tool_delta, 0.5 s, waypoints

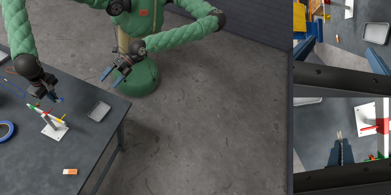R -362 750 443, 16 98 -8, -42 -1 -91, 5. L -114 689 512, -63 50 -60, 36 87 34, 110. Camera 904, 8 84 53, 100 -9 0

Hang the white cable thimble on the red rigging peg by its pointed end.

R501520501501499500495 L500500500500500500500
